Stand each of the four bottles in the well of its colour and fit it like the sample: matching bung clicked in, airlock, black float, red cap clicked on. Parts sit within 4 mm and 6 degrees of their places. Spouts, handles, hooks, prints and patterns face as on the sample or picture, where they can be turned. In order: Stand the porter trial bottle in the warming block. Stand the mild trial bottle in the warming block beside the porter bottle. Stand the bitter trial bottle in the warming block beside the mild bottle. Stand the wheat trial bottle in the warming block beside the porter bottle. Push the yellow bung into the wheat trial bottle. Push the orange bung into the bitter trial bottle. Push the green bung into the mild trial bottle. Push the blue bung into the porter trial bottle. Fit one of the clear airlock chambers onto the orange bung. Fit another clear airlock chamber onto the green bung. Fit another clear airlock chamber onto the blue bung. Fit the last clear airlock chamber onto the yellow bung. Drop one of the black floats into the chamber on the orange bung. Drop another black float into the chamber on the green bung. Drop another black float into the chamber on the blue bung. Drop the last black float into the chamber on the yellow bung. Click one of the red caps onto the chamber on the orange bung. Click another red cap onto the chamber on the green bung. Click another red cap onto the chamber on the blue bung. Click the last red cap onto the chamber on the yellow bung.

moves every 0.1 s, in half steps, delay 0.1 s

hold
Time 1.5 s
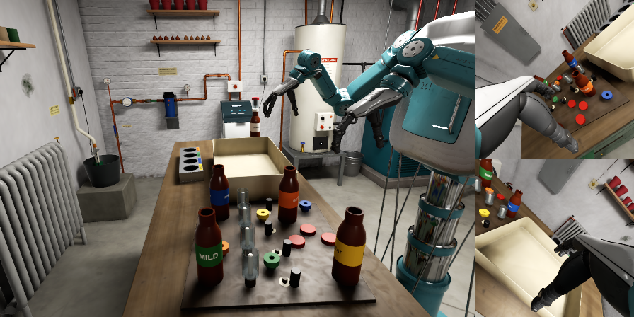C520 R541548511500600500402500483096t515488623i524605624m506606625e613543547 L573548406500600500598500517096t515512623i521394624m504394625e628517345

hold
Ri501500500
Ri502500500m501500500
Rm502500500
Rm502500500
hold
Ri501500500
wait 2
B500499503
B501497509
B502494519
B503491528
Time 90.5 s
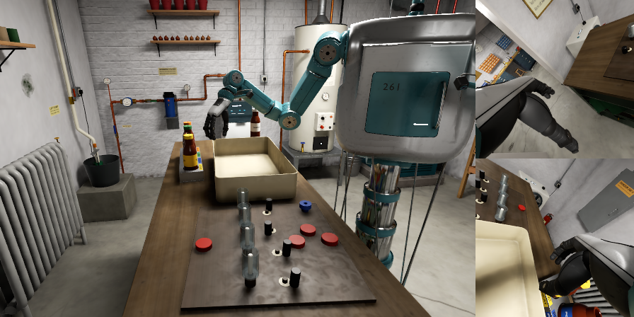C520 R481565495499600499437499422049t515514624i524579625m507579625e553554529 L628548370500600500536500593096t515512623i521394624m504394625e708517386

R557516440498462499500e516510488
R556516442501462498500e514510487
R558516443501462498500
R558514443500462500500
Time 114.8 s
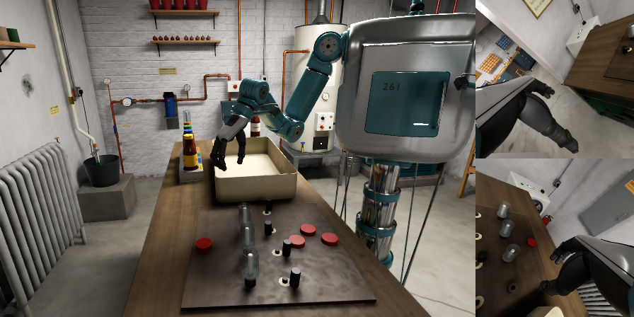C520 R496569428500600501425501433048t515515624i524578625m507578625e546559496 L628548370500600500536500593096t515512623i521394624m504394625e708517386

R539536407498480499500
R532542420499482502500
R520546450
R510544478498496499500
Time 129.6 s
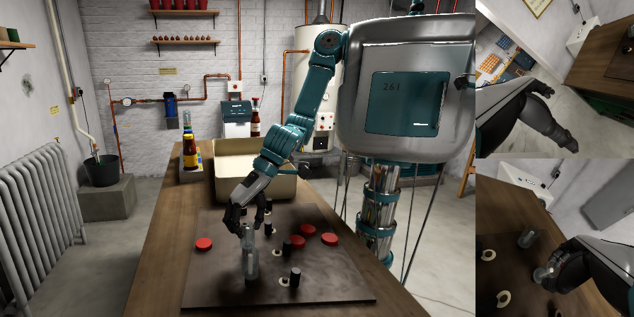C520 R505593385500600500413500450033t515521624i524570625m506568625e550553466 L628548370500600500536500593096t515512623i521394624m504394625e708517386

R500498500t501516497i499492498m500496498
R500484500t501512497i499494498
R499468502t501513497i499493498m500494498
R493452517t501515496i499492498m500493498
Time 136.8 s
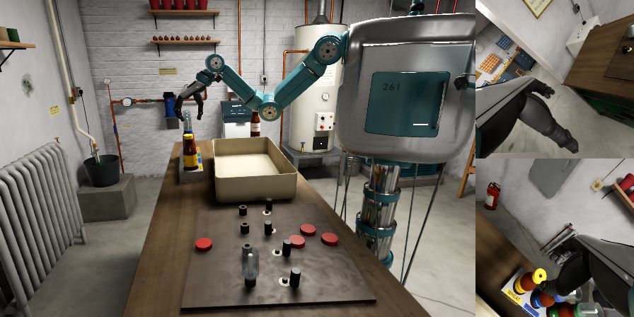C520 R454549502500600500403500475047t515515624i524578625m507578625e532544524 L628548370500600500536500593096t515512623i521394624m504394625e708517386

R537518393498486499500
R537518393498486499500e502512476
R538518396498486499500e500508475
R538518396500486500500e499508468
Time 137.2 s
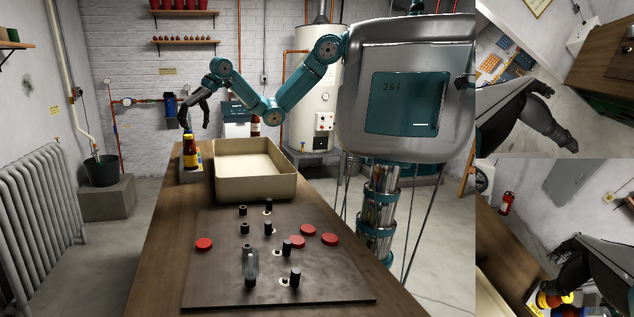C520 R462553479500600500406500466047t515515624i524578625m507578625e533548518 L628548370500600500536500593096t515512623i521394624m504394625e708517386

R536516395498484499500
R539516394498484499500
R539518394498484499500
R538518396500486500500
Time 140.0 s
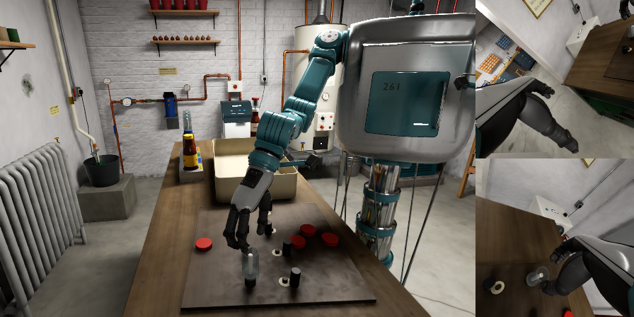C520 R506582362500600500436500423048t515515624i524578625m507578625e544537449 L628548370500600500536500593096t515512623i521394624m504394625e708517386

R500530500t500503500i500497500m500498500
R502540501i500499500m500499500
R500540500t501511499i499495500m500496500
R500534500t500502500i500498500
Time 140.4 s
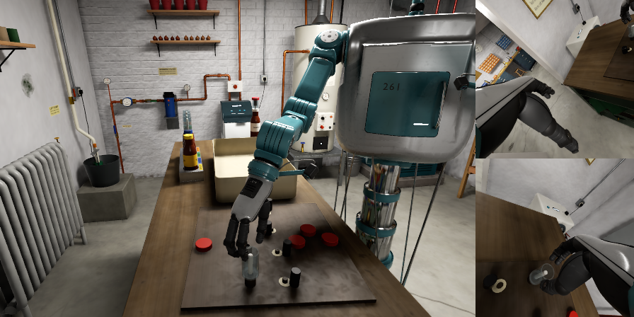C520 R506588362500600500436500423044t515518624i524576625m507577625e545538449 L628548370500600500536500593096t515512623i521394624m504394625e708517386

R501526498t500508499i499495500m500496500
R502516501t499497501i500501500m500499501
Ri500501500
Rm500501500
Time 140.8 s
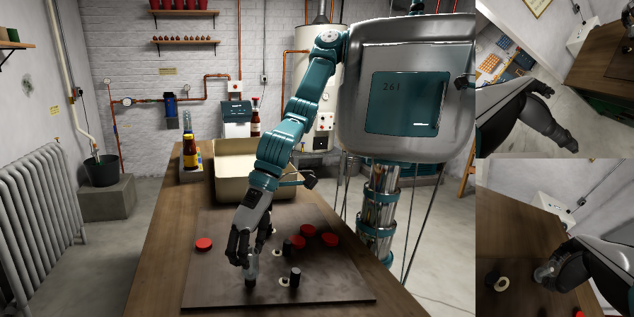C520 R506593362500600500436500423036t515522624i523573625m507574625e546538449 L628548370500600500536500593096t515512623i521394624m504394625e708517386

Rt500503500i500497500m500497500
Rt500506500i500495500m500495500
Rt500506500i500495500m500495500
Rt500506500i500495500m500495500
Rt500505499i500498500m500498499
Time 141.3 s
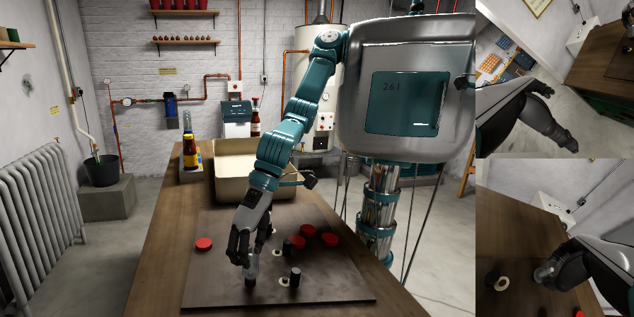C520 R506593362500600500436500423031t515524625i524570626m507570626e546538449 L628548370500600500536500593096t515512623i521394624m504394625e708517386

Rt501514496i499494498m500494497
Rt502523493i499490497m499490496
Rt502525492i498488497m499488496
R501498498i498487497m499488496
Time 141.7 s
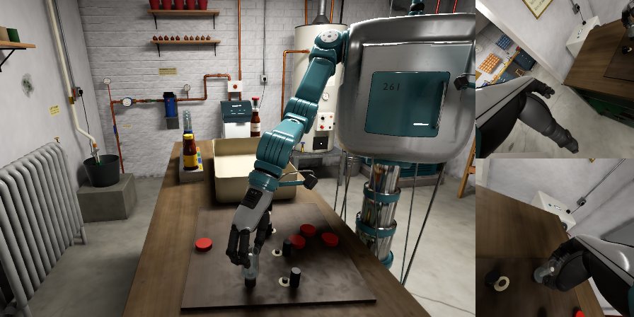C520 R506593362500600500436500423027t515527624i524569625m506569625e546538449 L628548370500600500536500593096t515512623i521394624m504394625e708517386

R501486498m500488496
R499468502
R492452519500502500500
R484444539
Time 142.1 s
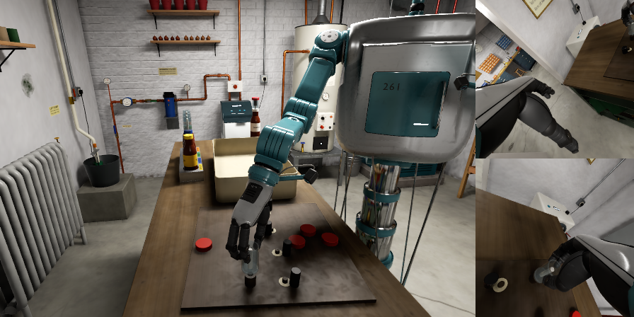C520 R506588362500600500436500423027t515527624i524569625m506569625e545538449 L628548370500600500536500593096t515512623i521394624m504394625e708517386

R473448567500506500500
R465456590500508500500
R461462602501510498500
R460466604501510498500
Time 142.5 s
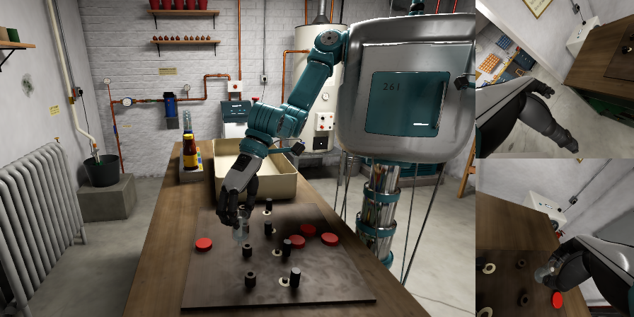C520 R500578377500600500433499426027t515527624i524569625m506569625e541544460 L628548370500600500536500593096t515512623i521394624m504394625e708517386

R461468602501510498500
R460468604500510500500
R459468603502512501500
R459470603503512499500
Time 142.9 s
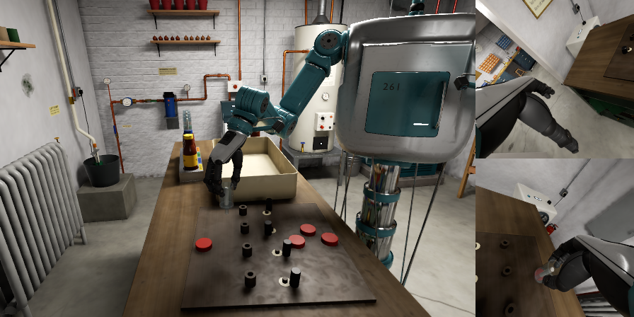C520 R492571399500600499427499431027t515527624i524569625m506569625e536549476 L628548370500600500536500593096t515512623i521394624m504394625e708517386

R460470604501512498500
R460468604501512498500
R460468604501512498500
R459468601502512501500
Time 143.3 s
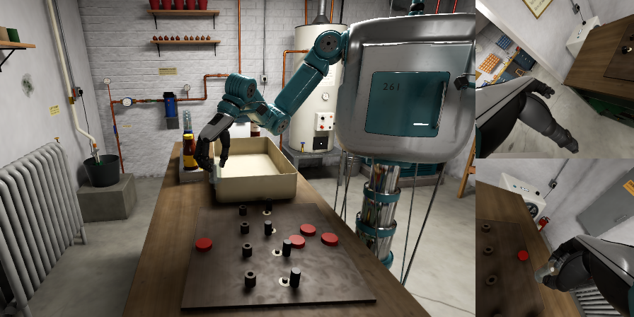C520 R483564420500600500422500438027t515527624i524569625m506569625e532550491 L628548370500600500536500593096t515512623i521394624m504394625e708517386

R459470601502512501500
R461470602502514501500
R460468604501514498500
R460468604501512498500
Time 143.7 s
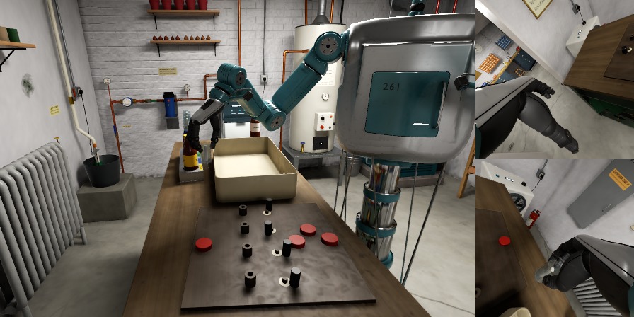C520 R475557442500600500416500446027t515527624i524569625m506569625e530548504 L628548370500600500536500593096t515512623i521394624m504394625e708517386

R461468602500512500500
R461468602502512501500
R461468602502512501500
R461470602502512501500
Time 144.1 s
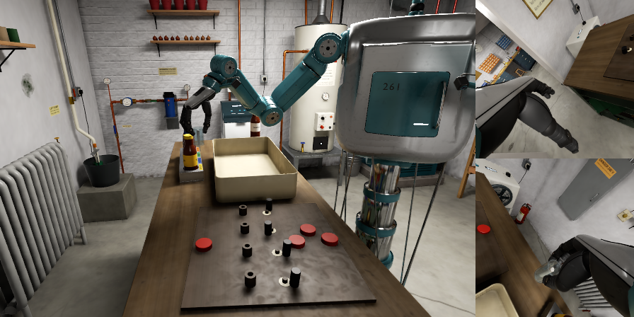C520 R466550463500600500412500453027t515527624i524569625m506569625e529546513 L628548370500600500536500593096t515512623i521394624m504394625e708517386

R461470602500512500500
R460470604501510498500
R460470604503510499500
R459474601502510501500
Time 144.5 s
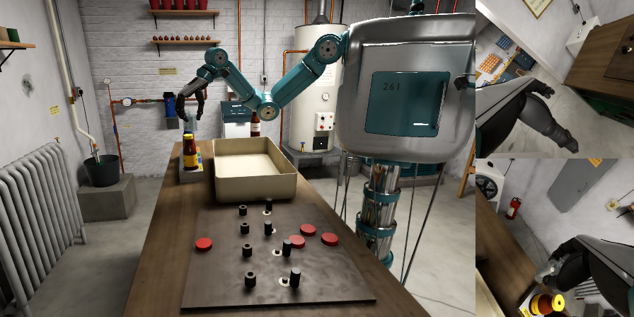C520 R458544485501600499408500460027t515527624i524569625m506569625e528542520 L628548370500600500536500593096t515512623i521394624m504394625e708517386

R460486599502510501500
R465500590500508500500
R477518560
R489532528502502501500
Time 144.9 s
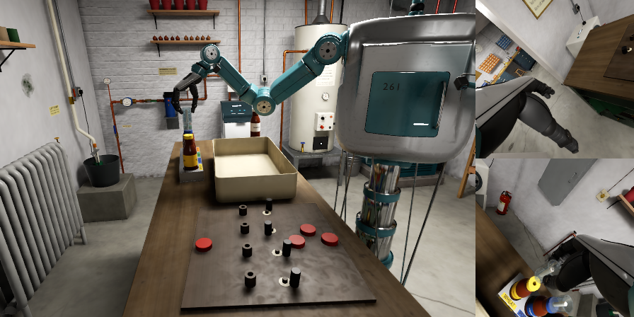C520 R450542504501600499406500465027t515527624i524569625m506569625e526538525 L628548371500600500536500593096t515512623i521394624m504394625e708517386

R498526508
R500512500
hold
hold
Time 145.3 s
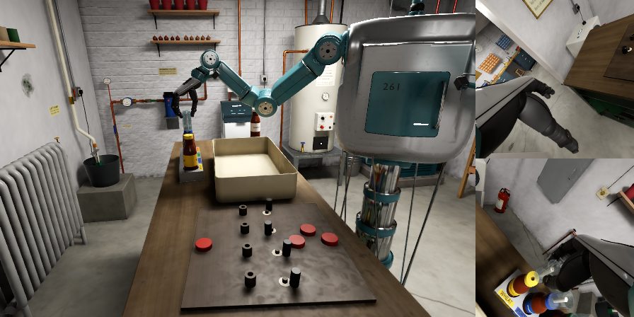C520 R449546506500600500406500466027t515527624i524569625m506569625e528539526 L628548370500600500536500593096t515512623i521394624m504394625e708517386

hold
R502504496
R506506494
R505508496
R501510498
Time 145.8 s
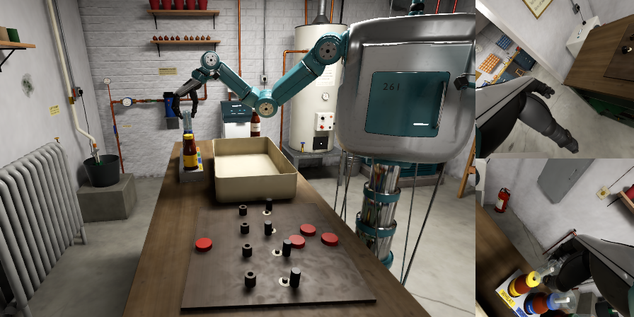C520 R450547506500600500406500466027t515527624i524569625m506569625e528540526 L628548370500600500536500593096t515512623i521394624m504394625e708517386

R500512500
R500514500
R500516500
R500520500
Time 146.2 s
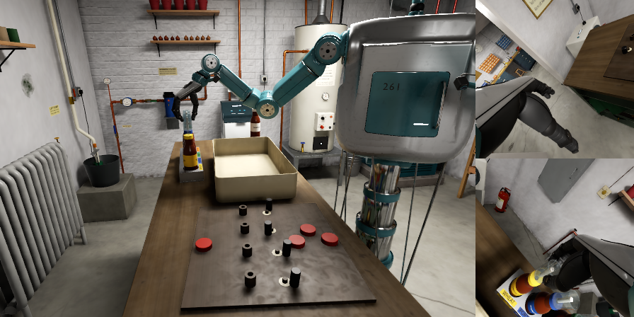C520 R450550506500600500406500466027t515527624i524569625m506569625e529541526 L628548370500600500536500593096t515512623i521394624m504394625e708517386

R500524500
R499528502
R499532502
R500534500
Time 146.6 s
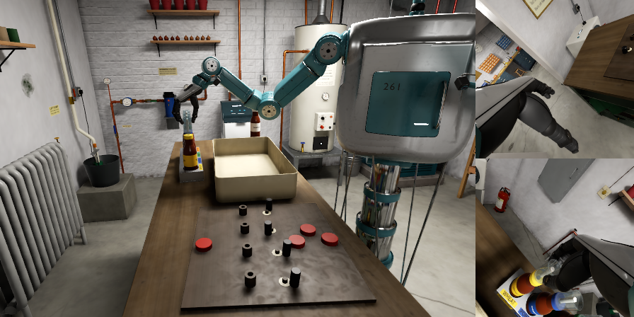C520 R450552506499600500406499466027t515527624i524569625m506569625e531542525 L628548370500600500536500593096t515512623i521394624m504394625e708517386

R500536500
R500534500
R500528500
hold
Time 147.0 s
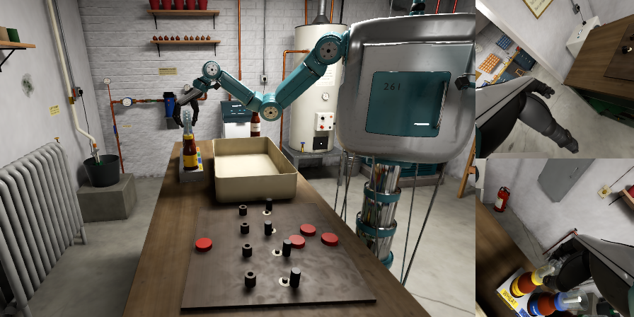C520 R449555506498600500406499466027t514526624i523568625m506568625e532544525 L628548371500600500536500593096t515512623i521394624m504394625e708517386

R500526500
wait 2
R500512500t502513497i499494499m500494499
R500500500t501500500i500499500m500499500
R500498500t500499500i500501500m500501500
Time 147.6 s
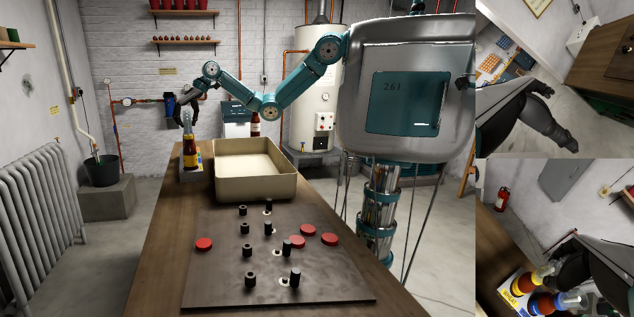C520 R449555506499600500406499466028t514526624i523568625m506569625e532544525 L628548371500600500536500593096t515512623i521394624m504394625e708517386

Rt500499500i500502500m500502500
R503496499t500499500i500502500m500502500
R500492500t500498500i500503500m500503500
R498474499t500491500i500508500m500509500
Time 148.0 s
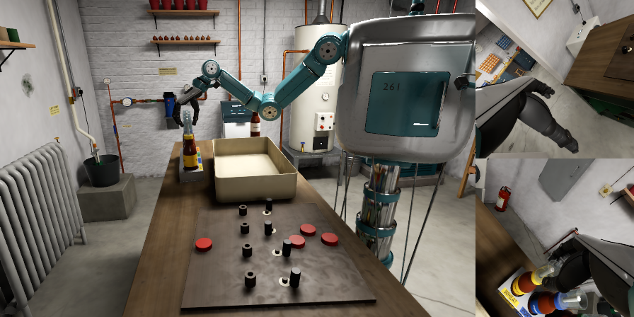C520 R450554506500600500406500466033t514523625i524571625m506571625e532543525 L628548370500600500536500593096t515512623i521394624m504394625e708517386

R503458495t500492500i500507500m500510500
R522468467500494500500m500505500
R544492435500490500500t501506500i500496500m500496500
R558516418500484500500m500490500
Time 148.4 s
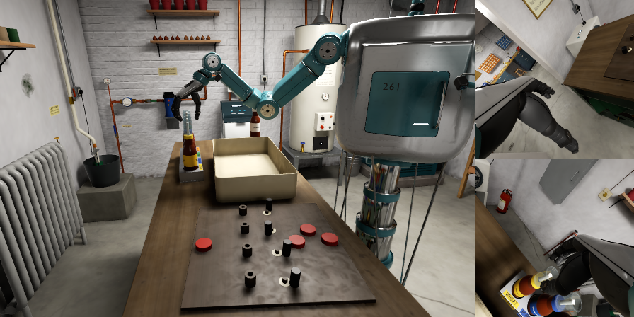C520 R453548501500600500407500463048t514516625i524578626m506580625e530542525 L628548371500600500536500593096t515512623i521394624m504394625e708517386

R561528412500482500500i500495500m500495500
R562534411498480499500t500503500i500495500m500495500
R563534409498478499500t500504500i500498500m500499500
R563534409498476499500t501511498i500494499m500495499
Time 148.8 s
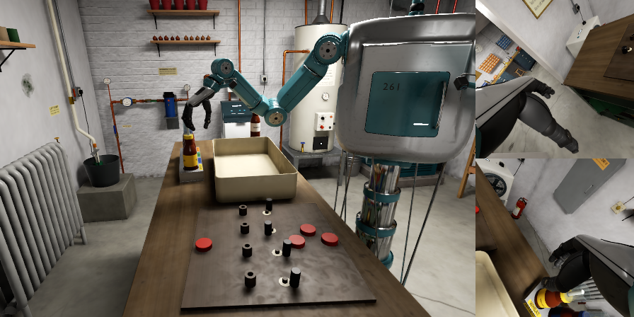C520 R466554483500600500413500452033t515523625i524571626m506571625e536548522 L628548371500600500536500593096t515512623i521394624m504394625e708517386

R560534410500476500500t500502500i500498500m500499500
R560534410500474500500t500497500i500499500
R562534411499474497500i500502501
R562534411499474497500i500501500
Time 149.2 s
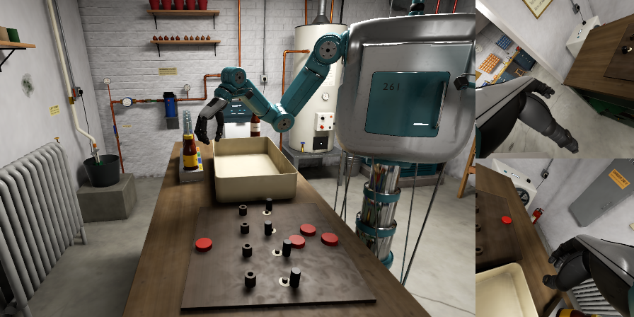C520 R479561464500600501423500437028t515526624i524568625m506570625e541553517 L628548370500600500536500593096t515512623i521394624m504394625e708517386

R560534410498474499500t500499500
R562534411498474499500
R562534411498474499500
R562534411500476500500
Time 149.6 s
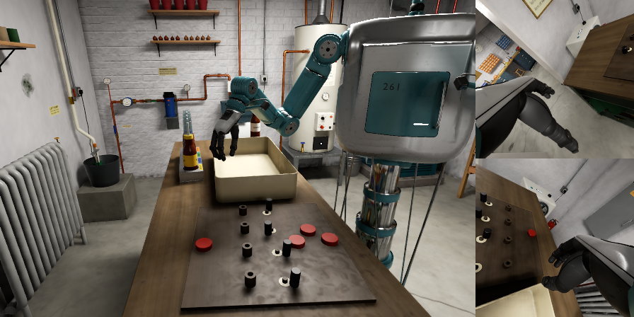C520 R492568445500600500436501423030t515524624i524569625m506570625e545557512 L628548370500600500536500593096t515512623i521394624m504394625e708517386

R562534411500476500500
R562534411498476499500
R560536410498476499500
R560534410498478499500
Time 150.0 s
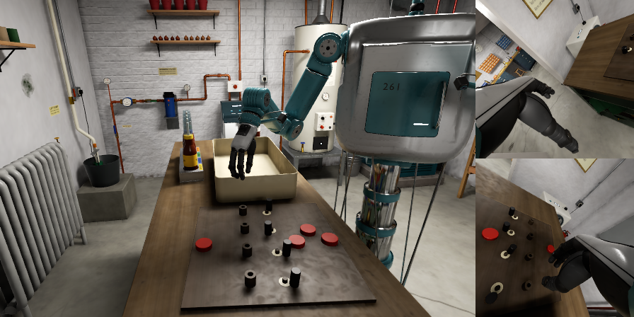C520 R505576426500600501450501413030t515524624i524569625m506570625e547559504 L628548370500600500536500593096t515512623i521394624m504394625e708517386

R561536412500480500500
R555546423499482502500
R546554436497484501500
R526554460498490499500
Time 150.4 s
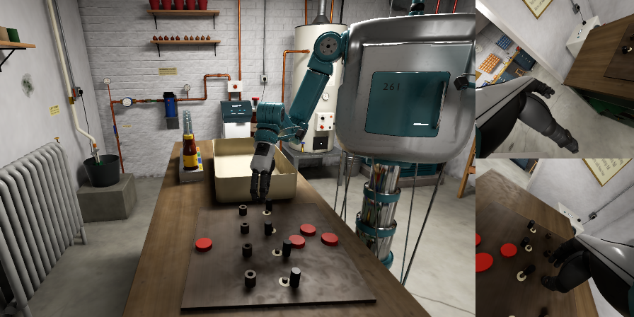C520 R517585409500600501463501407030t515524624i524569625m506570625e550560495 L628548370500600500536500593096t515512623i521394624m504394625e708517386

R511548483
R501530498
R499514502
hold
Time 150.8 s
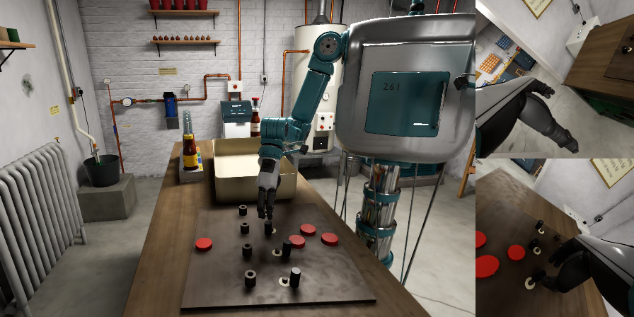C520 R520593405500600500466500406030t515524624i524569625m506570625e553561493 L628548370500600500536500593096t515512623i521394624m504394625e708517386

R500500500
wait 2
R500518500t500503500i500497500m500498500
R500536500i500499500m500499500
R500544500t500507499i500497499m500497499
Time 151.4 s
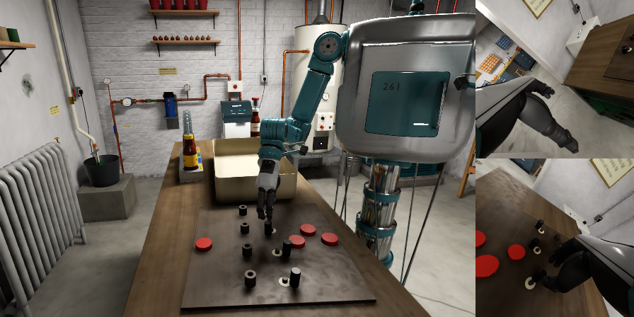C520 R520594405500600500466500406029t515525624i524569625m506570625e553561493 L628548370500600500536500593096t515512623i521394624m504394625e708517386

R498536499t499500500i500499500m501500500
R498522499t500503500i500498500m500498500
Rt500498501i500500501m500499501
Rt500502500i500499500m500499500
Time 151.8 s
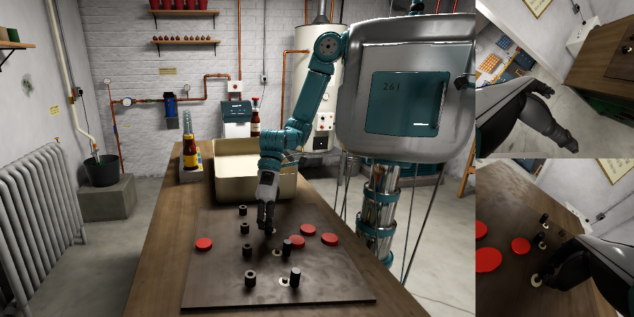C520 R519602405500600500466500406024t515528624i524566625m506568625e554562494 L628548370500600500536500593096t515512623i521394624m504394625e708517386

Ri500498500m500498500
Rt500505500i500494500m500495500
Ri500495500
Rt500504500i500495500m500495500
Rt500499500i500499500m500495500
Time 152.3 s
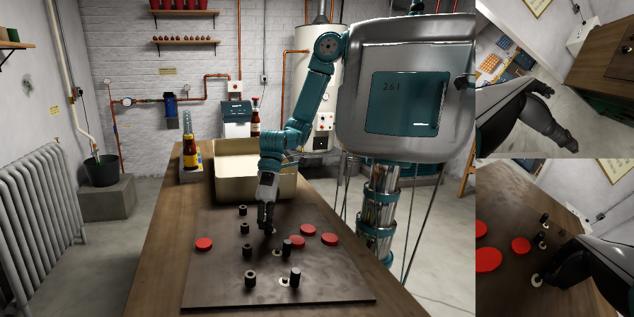C520 R519602405500600500466500406016t515532625i524562626m506563625e554562494 L628548370500600500536500593096t515512623i521394624m504394625e708517386

Rt500502500i500498500m500499500
Rt501507498i499497499m500499499
Rt501512497i499495498m500498498
R500498500t501509497i499496498
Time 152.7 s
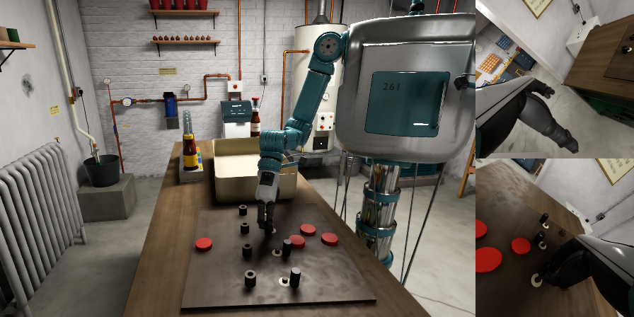C520 R519602405500600500466500406014t515532625i524561626m506561626e554562494 L628548370500600500536500593096t515512623i521394624m504394625e708517386

R500486500i499495499m500496499
R499468502
R494444511500506500500e498500499
R488428523500510500500t500508498m500496498e496500503
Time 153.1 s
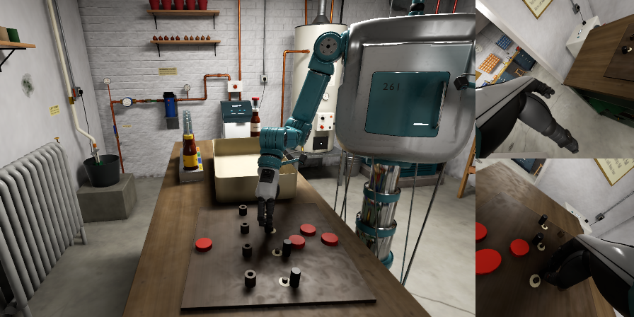C520 R519599405500600500466500406013t515533624i524560626m506562625e554562494 L628548370500600500536500593096t515512623i521394624m504394625e708517386

R477424547500516500500
R466428568500520500500t501510498m500495498
R460438583500522500500t501511497i499495498
R456448590500522500500
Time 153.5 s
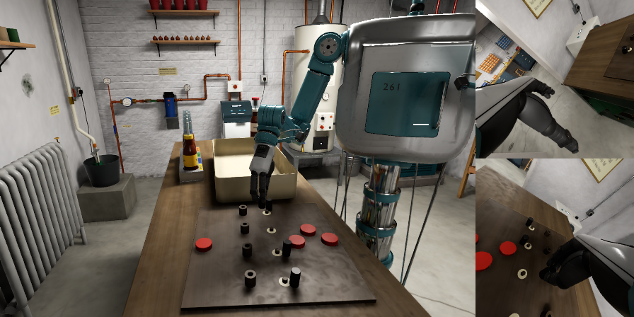C520 R515583414500600500456500410013t515533624i524560626m507561625e552561497 L628548370500600500536500593096t515512623i521394624m504394625e708517386

R453460595503524499500
R451464596503526499500
R451466596500526500500
R451468596500526500500
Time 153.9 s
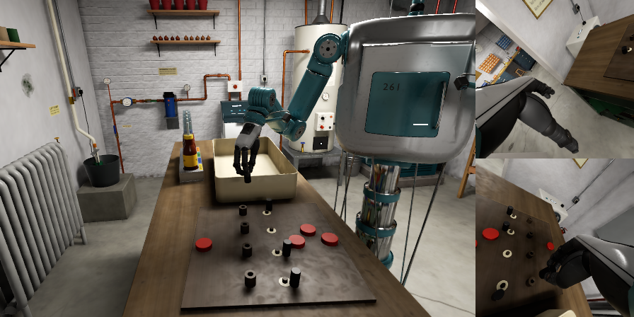C520 R505574434500600500441500419012t515533624i524560625m507561625e550560508 L628548370500600500536500593096t515512623i521394624m504394625e708517386

R452468597502526501500
R452468594502528501500
R452468594501530498500
R451468596501530498500
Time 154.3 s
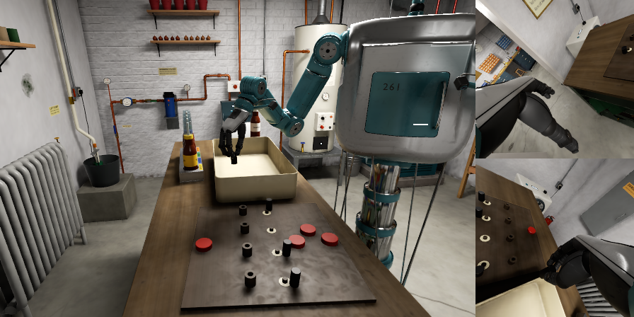C520 R494567454500600500427500432012t515533624i524560625m507561625e550558517 L628548371500600500536500593096t515512623i521394624m504394625e708517386

R452468597502530501500
R452470597502530501500
R452468597502530501500
R451468596502530501500
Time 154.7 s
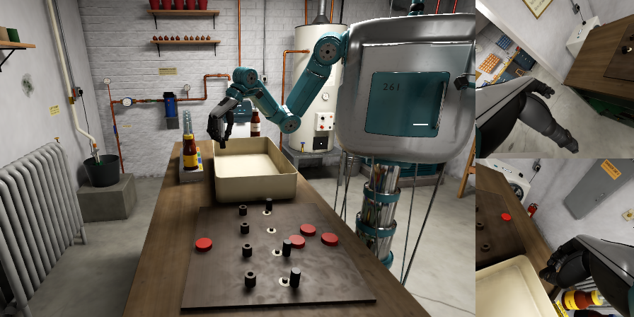C520 R484560474500600499414500450012t515533624i524560625m507561625e549555523 L628548371500600500536500593096t515512623i521394624m504394625e708517386

R451468596502530501500
R451468596500530500500
R452468597500528500500
R452468597502528501500
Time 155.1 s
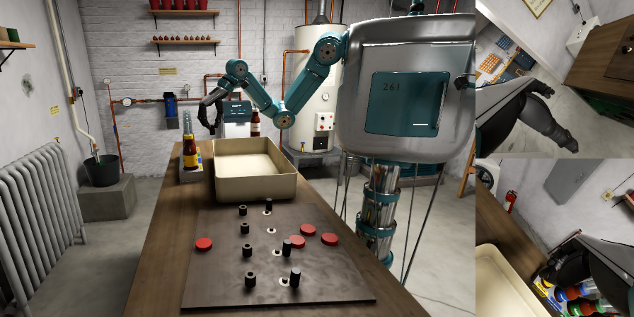C520 R474553494500600499405500470012t515533624i524560625m507561625e545552527 L628548370500600500536500593096t515512623i521394624m504394625e708517386

R452466597502530501500
R451466596502530501500
R452468594502528501500
R452468597502528501500
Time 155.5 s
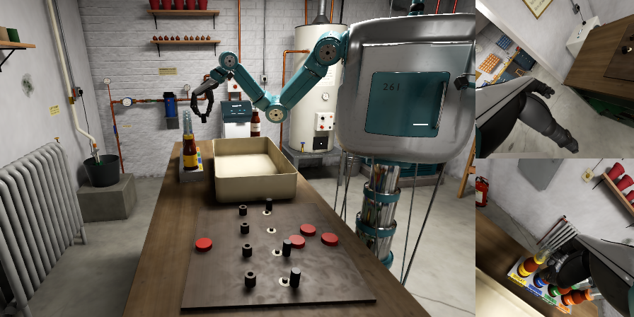C520 R463546515500600499400500490012t515533624i524560625m507561625e538546531 L628548370500600500536500593096t515512623i521394624m504394625e708517386

R452468597502526501500
R452468597502526501500
R451468596502526501500
R451470596502524501500
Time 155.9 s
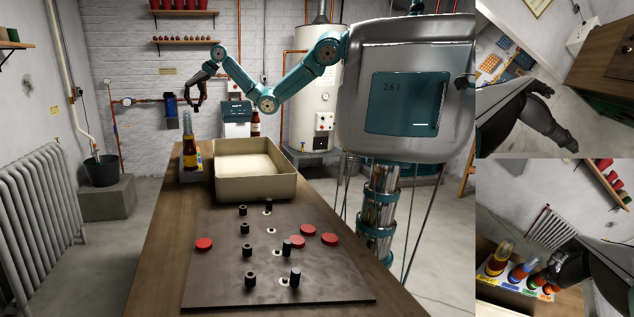C520 R453539535500600499400500510012t515533624i524560625m507561625e531537535 L628548370500600500536500593096t515512623i521394624m504394625e708517386

R450474598502524501500
R451482599502522501500
R454500594502520501500
R459520580502518501500
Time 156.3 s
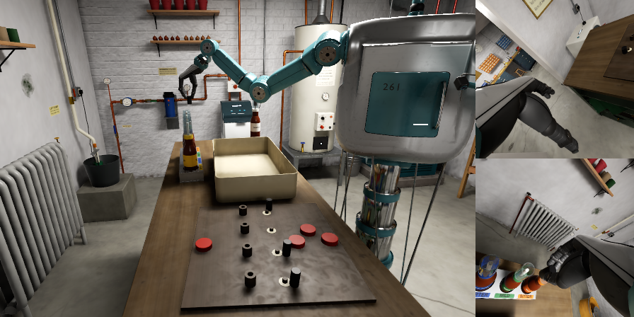C520 R442534555500600499404501526012t515533624i524560625m507561625e524525537 L628548370500600500536500593096t515512623i521394624m504394625e708517386

R473536549
R489540521
R499530506
hold
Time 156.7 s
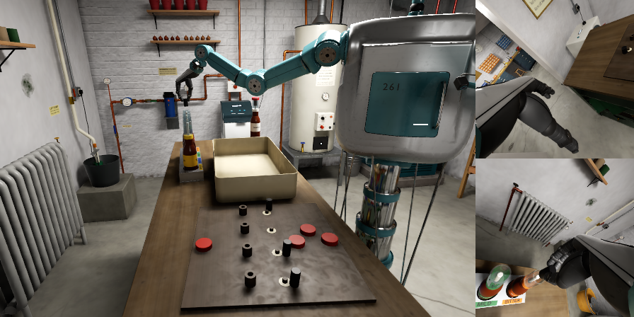C520 R437540567500600499406501534012t515533624i524560625m507561625e521520538 L628548371500600500536500593096t515512623i521394624m504394625e708517386

hold
R498500499
Rt502510497m499494497
hold
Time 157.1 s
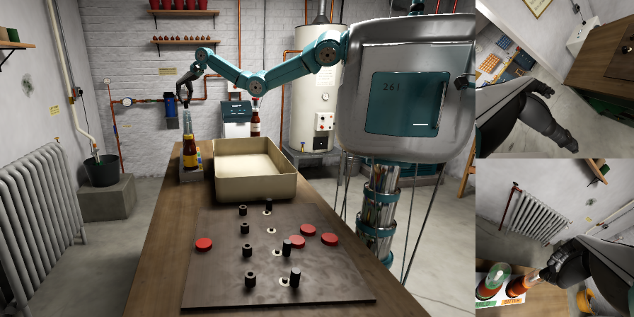C520 R437541567500600500406500534012t515533624i524560625m507561625e522522538 L628548370500600500536500593096t515512623i521394624m504394625e708517386

R500500500
R501500498505500503500
R505500496512500507500
R506506494514500508500
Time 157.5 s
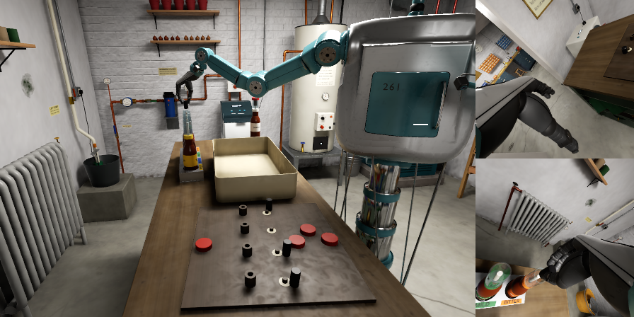C520 R437541567499600501406499534012t516533624i523560625m506561625e522522538 L628548370500600500536500593096t515512623i521394624m504394625e708517386

R503518495
R501524498
R499522502
R500516500
